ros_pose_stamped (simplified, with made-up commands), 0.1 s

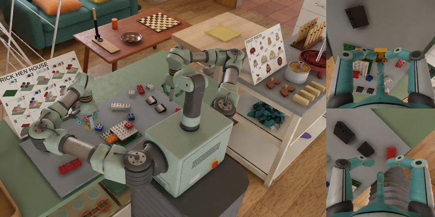R 402 -314 951, 0 1 -100, -99 -14 0, 32, tips 0 -24 133, 21 12 133, -21 12 133. L 503 123 951, 0 0 -100, 71 70 0, 22, tips 0 20 132, 16 -9 133, -16 -9 133. Base. Camera -456 632 1965, 53 -54 -65, -68 -73 6
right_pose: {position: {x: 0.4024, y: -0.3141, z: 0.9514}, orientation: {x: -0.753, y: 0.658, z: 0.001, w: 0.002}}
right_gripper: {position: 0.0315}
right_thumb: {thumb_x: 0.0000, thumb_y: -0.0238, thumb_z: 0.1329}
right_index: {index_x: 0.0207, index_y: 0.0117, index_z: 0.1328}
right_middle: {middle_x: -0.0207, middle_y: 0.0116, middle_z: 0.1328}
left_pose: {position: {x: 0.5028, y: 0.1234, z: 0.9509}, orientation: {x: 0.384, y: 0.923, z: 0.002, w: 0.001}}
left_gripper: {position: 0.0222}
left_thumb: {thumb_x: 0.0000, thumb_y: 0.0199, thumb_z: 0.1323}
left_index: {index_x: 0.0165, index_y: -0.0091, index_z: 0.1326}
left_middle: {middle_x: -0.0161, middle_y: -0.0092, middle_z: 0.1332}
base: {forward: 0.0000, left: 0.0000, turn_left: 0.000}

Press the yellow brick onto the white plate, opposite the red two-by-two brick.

right_pose: {position: {x: 0.4024, y: -0.3142, z: 0.9514}, orientation: {x: -0.754, y: 0.657, z: 0.001, w: 0.003}}
right_gripper: {position: 0.0317}
right_thumb: {thumb_x: 0.0000, thumb_y: -0.0237, thumb_z: 0.1329}
right_index: {index_x: 0.0207, index_y: 0.0117, index_z: 0.1324}
right_middle: {middle_x: -0.0208, middle_y: 0.0115, middle_z: 0.1329}
left_pose: {position: {x: 0.4650, y: 0.0693, z: 0.9487}, orientation: {x: 0.440, y: 0.898, z: 0.000, w: 0.000}}
left_gripper: {position: 0.0074}
left_thumb: {thumb_x: 0.0000, thumb_y: 0.0105, thumb_z: 0.1268}
left_index: {index_x: 0.0025, index_y: -0.0020, index_z: 0.1227}
left_middle: {middle_x: -0.0022, middle_y: -0.0012, middle_z: 0.1222}
base: {forward: -0.0001, left: 0.0000, turn_left: 0.000}
